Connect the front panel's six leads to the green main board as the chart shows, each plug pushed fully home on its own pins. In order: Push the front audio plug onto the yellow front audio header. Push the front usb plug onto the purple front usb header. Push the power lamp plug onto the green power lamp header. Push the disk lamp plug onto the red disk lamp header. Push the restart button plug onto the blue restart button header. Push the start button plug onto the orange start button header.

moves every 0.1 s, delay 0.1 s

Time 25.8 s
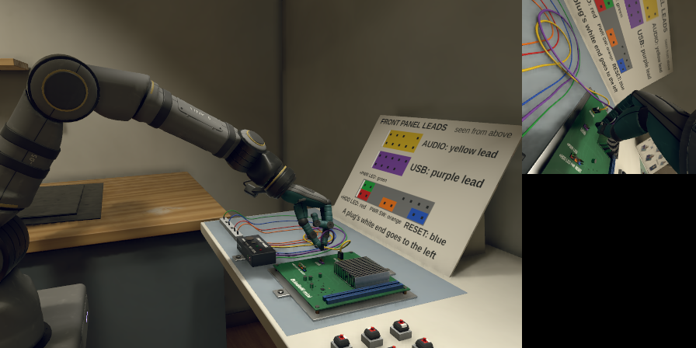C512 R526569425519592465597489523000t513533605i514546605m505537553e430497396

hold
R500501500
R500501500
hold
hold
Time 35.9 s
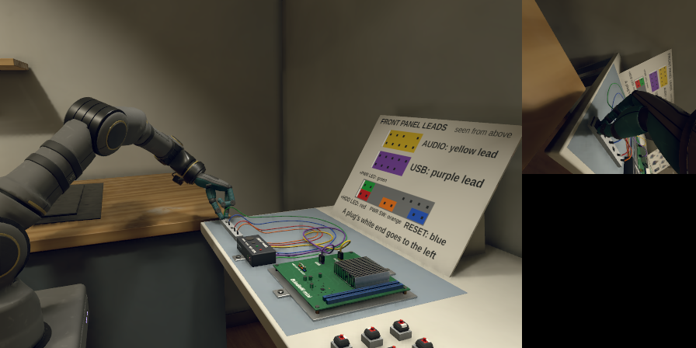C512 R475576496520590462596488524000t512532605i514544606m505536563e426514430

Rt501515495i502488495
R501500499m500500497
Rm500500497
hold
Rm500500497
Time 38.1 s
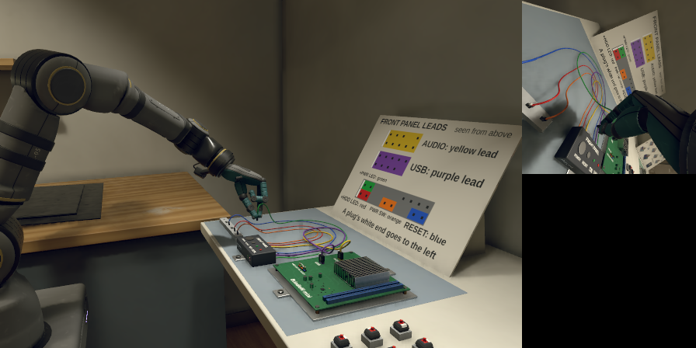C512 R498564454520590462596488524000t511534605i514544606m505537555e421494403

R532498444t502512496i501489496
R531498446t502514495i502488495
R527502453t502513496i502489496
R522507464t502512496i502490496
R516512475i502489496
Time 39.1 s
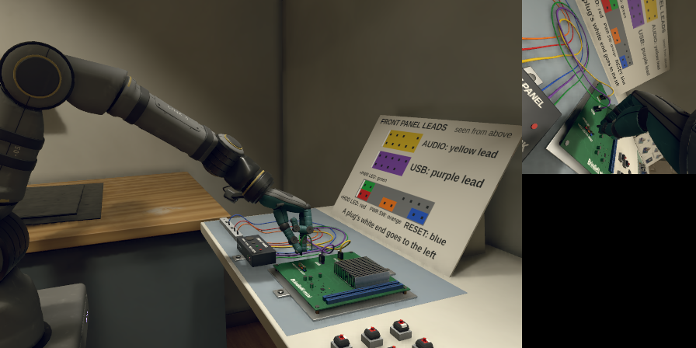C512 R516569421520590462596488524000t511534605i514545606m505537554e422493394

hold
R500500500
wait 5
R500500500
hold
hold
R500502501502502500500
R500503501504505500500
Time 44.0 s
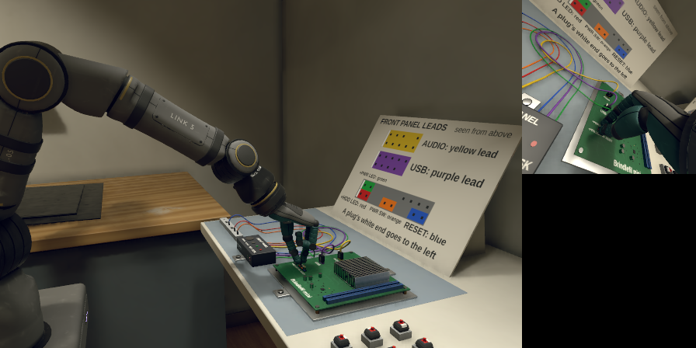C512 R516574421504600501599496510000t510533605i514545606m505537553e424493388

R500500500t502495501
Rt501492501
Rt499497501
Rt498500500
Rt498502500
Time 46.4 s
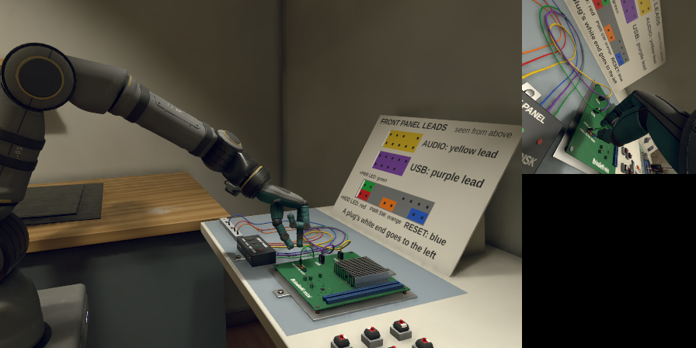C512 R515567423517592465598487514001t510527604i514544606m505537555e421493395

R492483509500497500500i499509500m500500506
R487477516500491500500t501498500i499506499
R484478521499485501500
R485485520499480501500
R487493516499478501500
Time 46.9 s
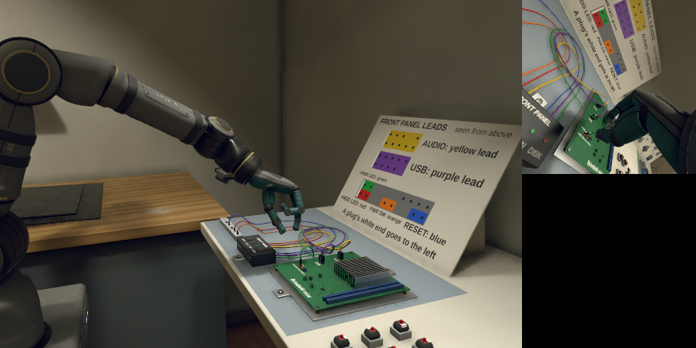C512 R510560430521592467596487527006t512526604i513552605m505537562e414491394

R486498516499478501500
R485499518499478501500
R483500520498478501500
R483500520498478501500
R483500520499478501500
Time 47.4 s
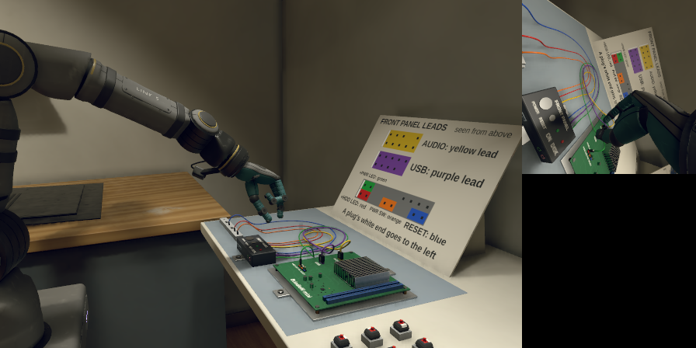C512 R503559439531591474580490559006t512526604i513553605m505537562e408489392

R483500520499478501500
R483500520499478501500
R484501520499477501500
R484500520499477501500
R484500520499477501500
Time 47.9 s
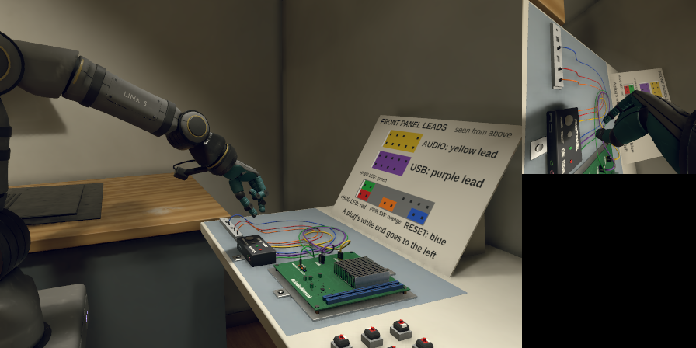C512 R496559448537591483558492581006t512526604i513553605m505537562e405489392

R483500521499478501500
R483500521499478501500
R483500521498477501500
R484500520498477500500
R487500516499477500500
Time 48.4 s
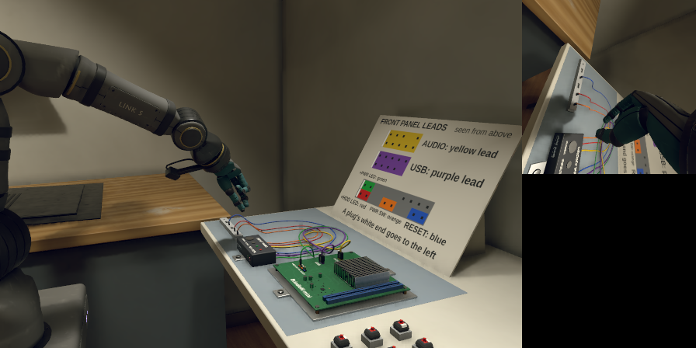C512 R488559458540592495525495597006t512526604i513553605m505537562e406489392

R490501513499478501500
R491503512499481501500
R491506514499485501500
R491509513500489501500
R493511512500492501500
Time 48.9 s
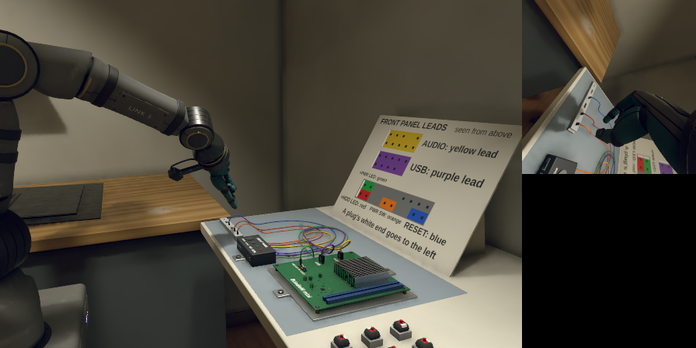C512 R483560465539592505493497600006t512526604i513553605m505537562e411490392

R495513510500493500500
R496515509499494500500
R497516508499493500500
R498515507500493500500
R499510504500495500500
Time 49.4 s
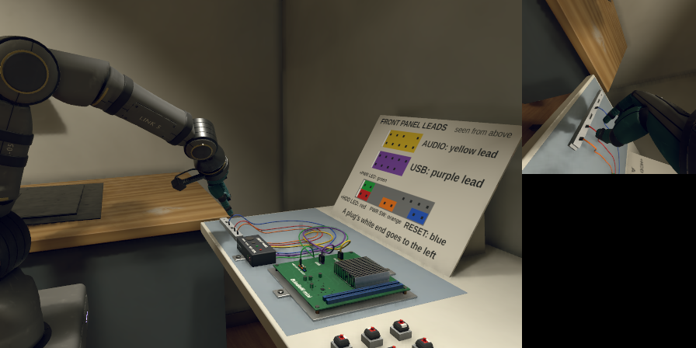C512 R480566471538592509481498598006t512526604i513553605m505537562e417491393

hold
hold
R500500500
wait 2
R502505500
R504510501
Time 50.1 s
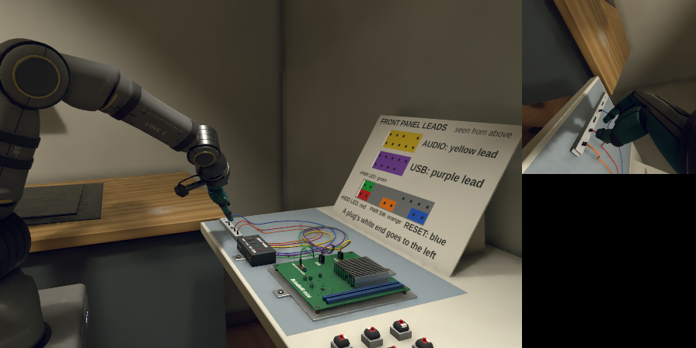C512 R480569472537592511477498597006t512526604i513553605m505537562e420492393

R506514502
R507514502
R506511501
R504508500
R503505500
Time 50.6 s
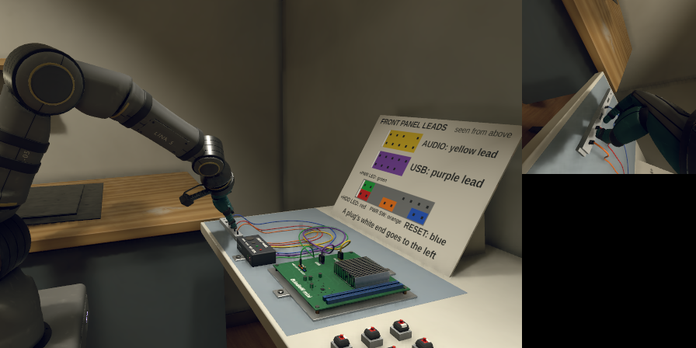C512 R482575473537592511477498597006t512526604i513553605m505537562e425495393

R502503500
hold
hold
hold
R500500499
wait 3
Rt501505500i501495500
hold
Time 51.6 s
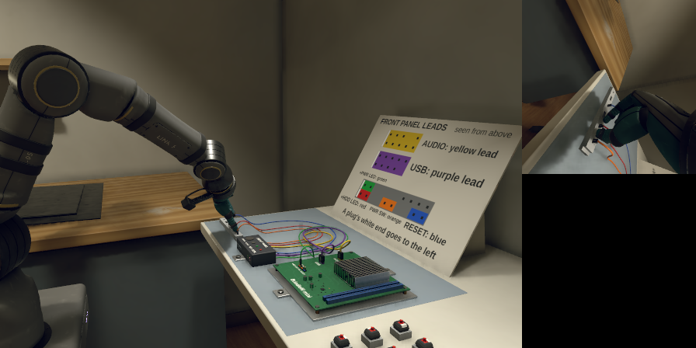C512 R482576473537592511477498597006t512526604i513553605m505537562e426495393

Rt501505500i501494500
Rt500505500i500494500
Rt500499500i501494500
R501501499t500502499i500496498
Rt501506498i501494497m500500498
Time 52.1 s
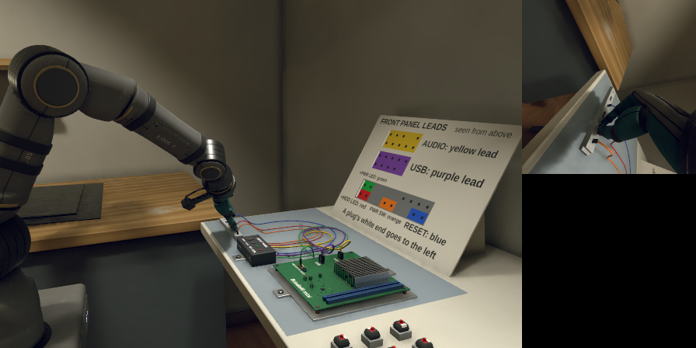C512 R482576473537592511477498597000t513531605i514546606m505537562e426495393

Ri501496498m500500497
R500500500500500501500t501507498i501494498
R500500500t501507498i501493498m500500497
Rt501506498i501494498
Rt501504499i501496499m500500497
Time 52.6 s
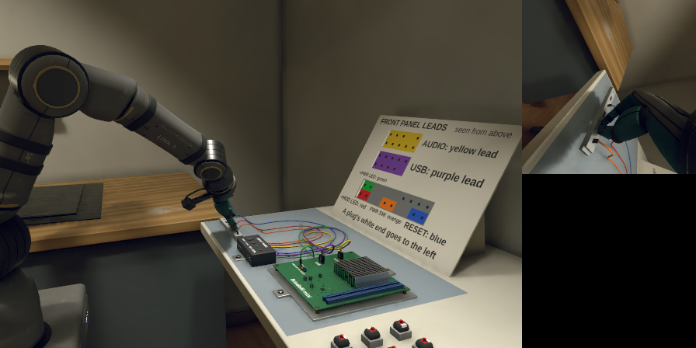C512 R482576473537592511477498597000t512532604i514545605m505537558e426495393

Rm500500499
hold
R501498500
R500494500t501506498i501494498
R501488499t500505498i500495498
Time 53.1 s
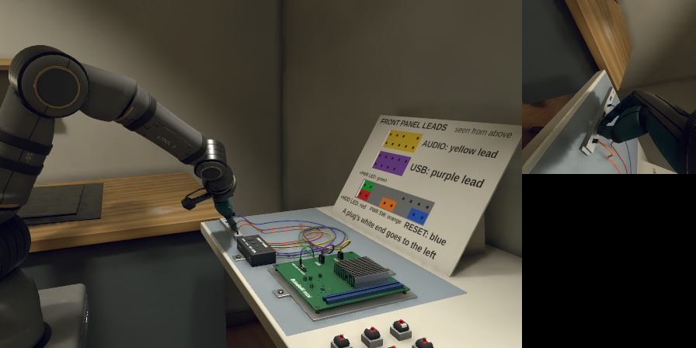C512 R482576473537592511477498597000t513531604i514545606m505537557e426495393

R501481498t500504499
R504476493
R509473484501500499500
R516477473502500498500
R521486463503500498500
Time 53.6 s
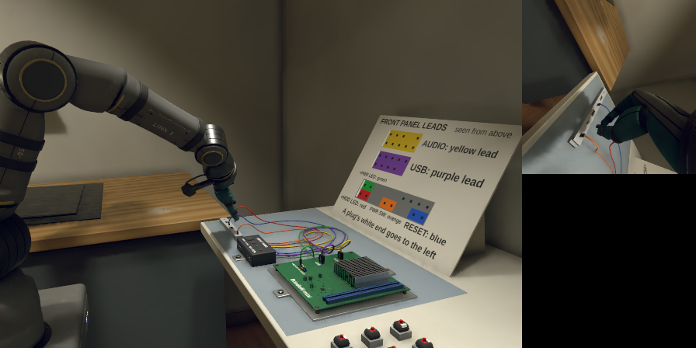C512 R484566469537592511477497597000t512531605i514545605m505537557e420492392

R525494458503500498500
R526498456503500498500
R526499456503500498500
R525500456503500497500
R525499456503500497500
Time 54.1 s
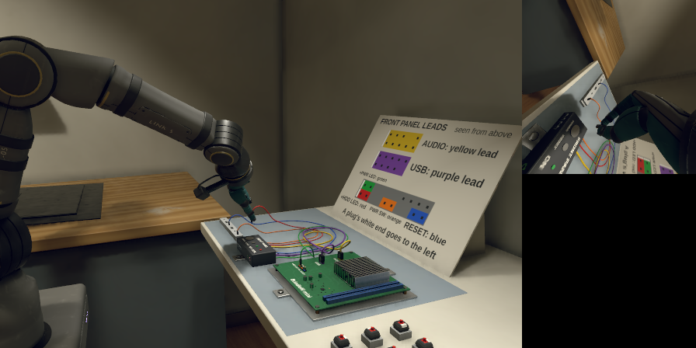C512 R495563450541590516477493597000t512531605i514545605m505537557e420492386

R526499456502500497500
R526499456502500498500e512506483
R525500456503500498500
R524502460503500498500
R520507467502500498500
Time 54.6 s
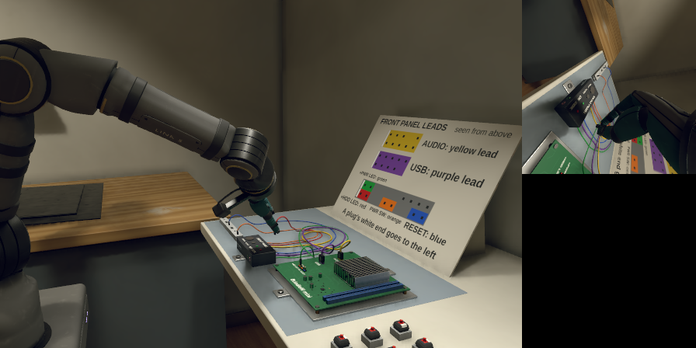C512 R507563429545587520476490597000t512531605i514545605m505537557e425495378

R516512476
R511515485
R507514491
R503511496
R501506499
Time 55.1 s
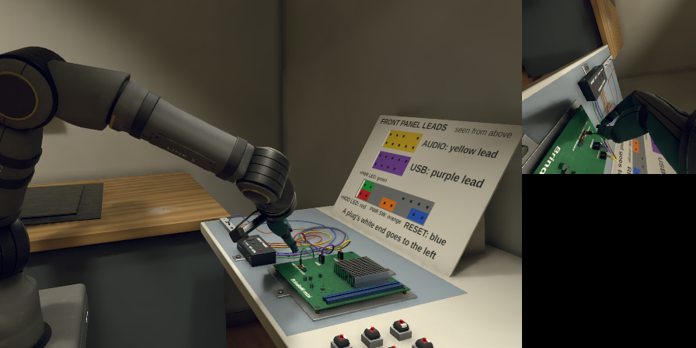C512 R512568420546586521476489596000t512531605i514545605m505537557e429498375

R500503500
hold
hold
hold
R503501500500500498500
R505502500500501497500
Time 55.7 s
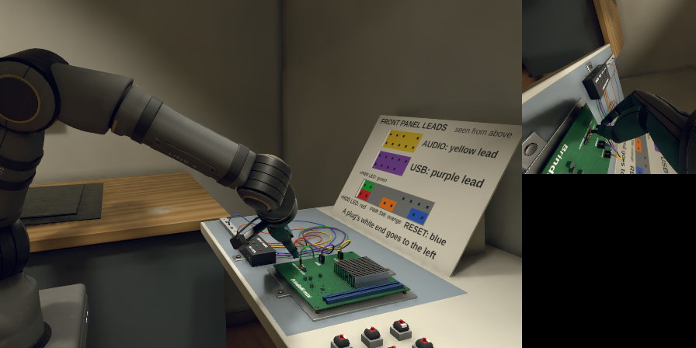C512 R512570420546586521476489597000t512531605i514545605m505537557e430498374

R505503500501501496500
R504503501501501496500
R503503501501500497500
R502503501501500498500
R501502500
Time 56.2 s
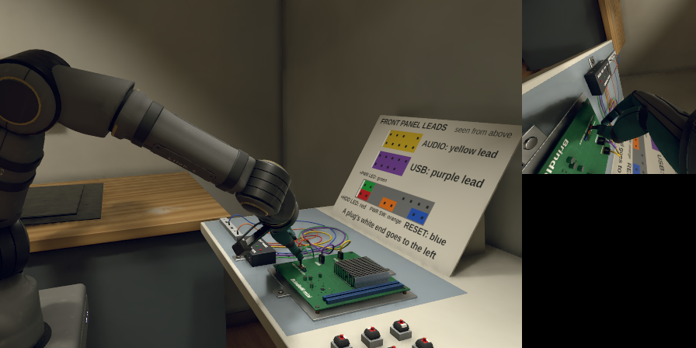C512 R514571420551584521476489597000t512531605i514545605m505537557e431499373

hold
hold
hold
R501501500
R501501500499499501500
R501502500499499502500
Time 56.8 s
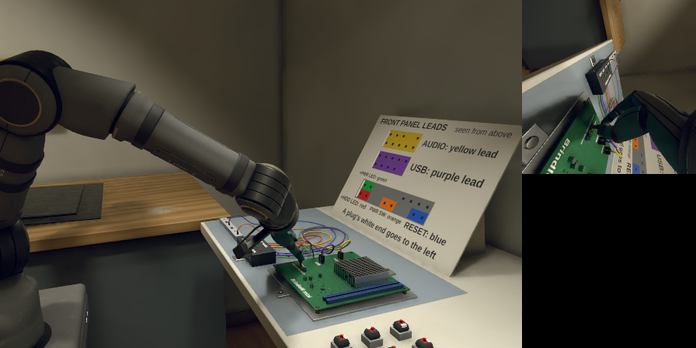C512 R515572420551583522476489597000t512531605i514545605m505537557e431499373

R501502500498500504500
R501502501498500505500
R501502501498500505500
R502501501499500504500
R501501500
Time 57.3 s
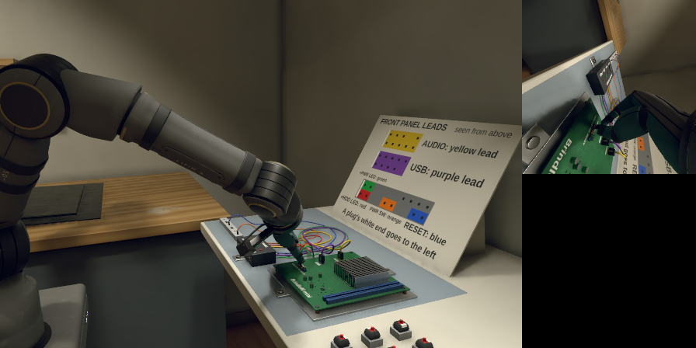C512 R515573421545587520476490597000t512531605i514545605m505537557e433500374

hold
hold
Rt501504499i501497499m500500501
Rt501500500i500501500m500499503
Rt500496500i499506500m500500504
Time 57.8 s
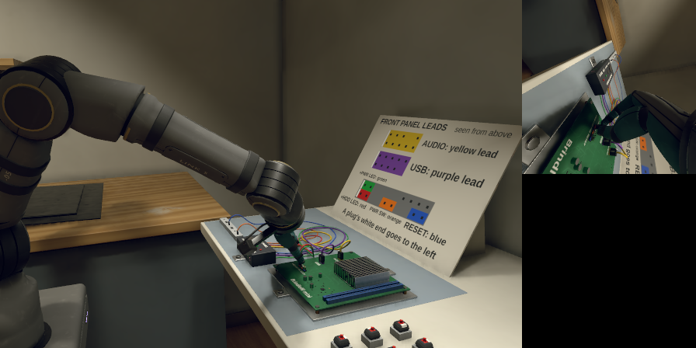C512 R515573421544587520477490597000t512531605i514545605m505537557e433500374

Rt500495500i499507500m500500504
Rt500495500i499506500m500500502
Rt500495500m500500502
Rt500495500
hold
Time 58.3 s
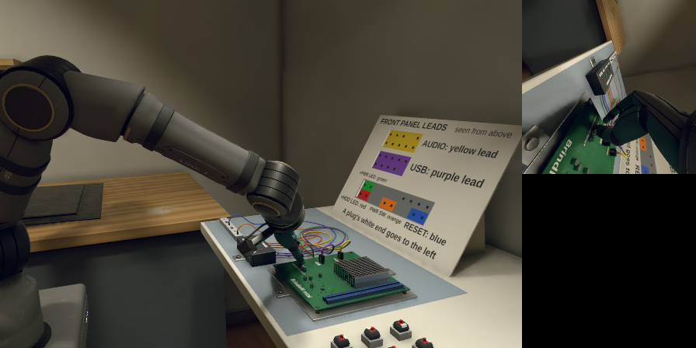C512 R515573421544587520477490597004t513528604i513552605m506537562e433500374

Rt500499500
R500499500t500501500
R501498500498500502500
R502496500495500505500
R502496501492500508500
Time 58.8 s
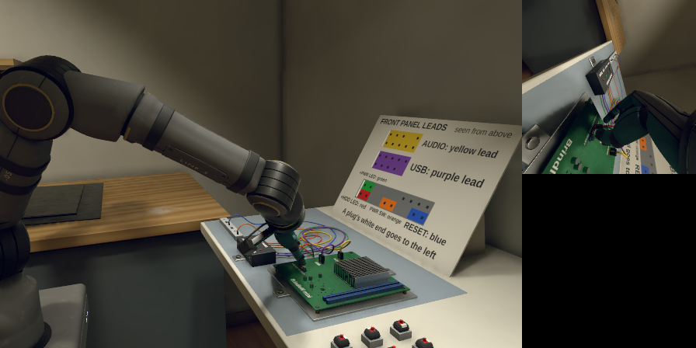C512 R515573420543588518477491597007t513525604i513553605m506537563e434501375

R502496501491500509500
R502497501493500507500
R502498500496500504500
hold
hold
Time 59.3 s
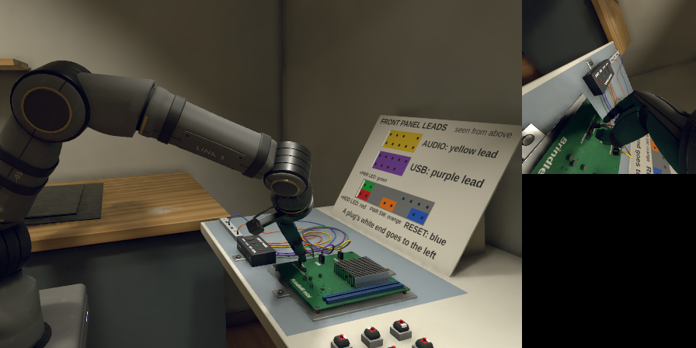C512 R516572421533594509477498597007t513526604i513553605m506537563e436502378

hold
Rt500504500i501495500
hold
Rt500504500i501495500
Rt500504500i500495500
Ri500495500
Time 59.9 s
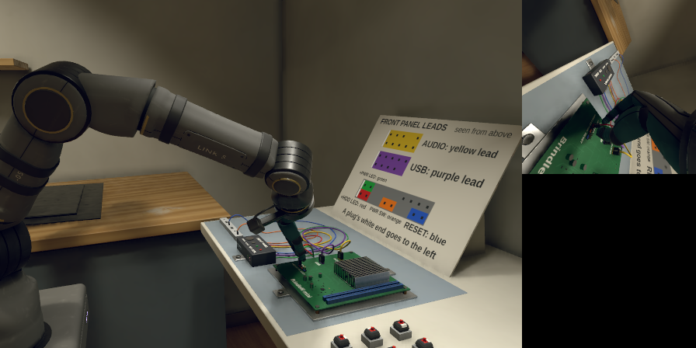C512 R516572421533594509477498597000t513530604i514548606m506537563e436502378

Rt500503500i501494499
Rt500504500i501494498
Ri501494498
Rt500504500i500499500
Rt500505500
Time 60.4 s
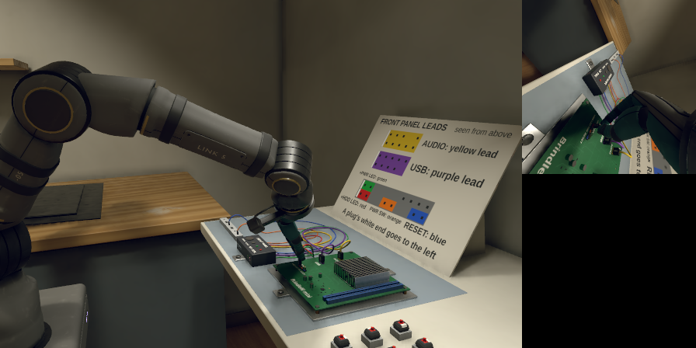C512 R516572421533594509477498597000t513533605i514544606m506537563e436502378

Rt500506500
Rt500507499
Rt500505498i501493498
Rt501509497i502487496m500500498
Rt501510497m500500497
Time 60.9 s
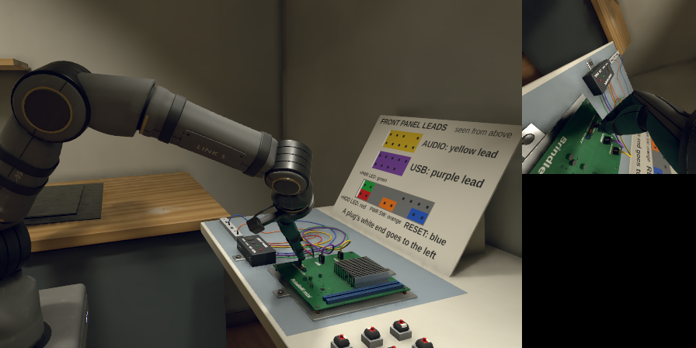C512 R516572420533594509477498597000t513535605i514545606m506537563e436502378

hold
Rt501509498i502491497m500500497
hold
Rt501510497i502489496m500500497
Rt500511497i501488496
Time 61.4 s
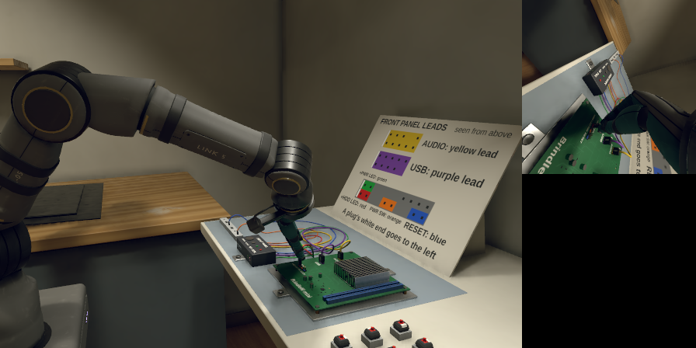C512 R516572421533594509477498597000t513535606i515546606m506537558e436502378

Rm500500497
R500502500
R500504500i502487495m500500499
R500505500
R501506500
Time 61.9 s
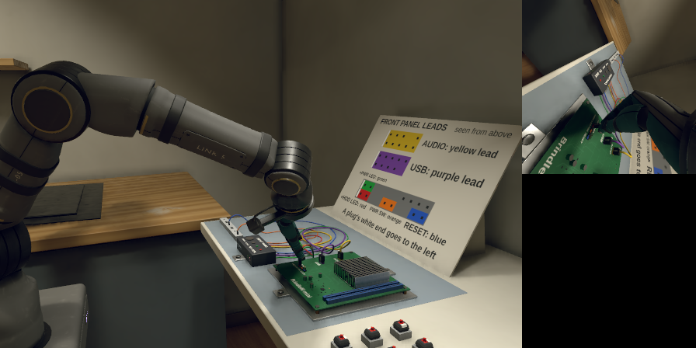C512 R515572421533594509477498597000t512535606i514545606m506537555e436502378

hold
Ri502488496
hold
hold
hold
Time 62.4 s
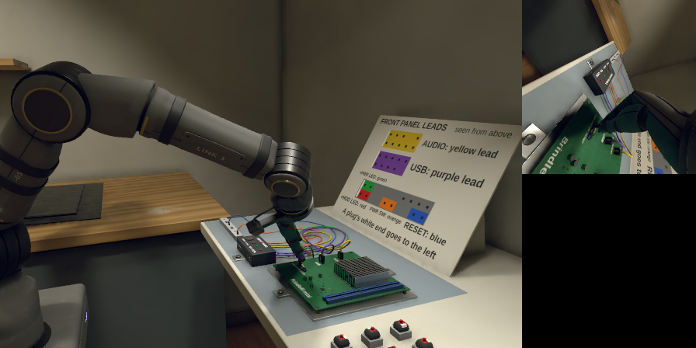C512 R515572421534594510477498597000t512535606i514544606m506537556e436502378

hold
R501502500i502489496m500500501
R501501500t501505498i501495498m500500502
R501501500t501495500i500503500m500501503
Rt500492499i499509500m500499506
Rt501492498i499511500m500500504
Rt500495498i499510498m500499503
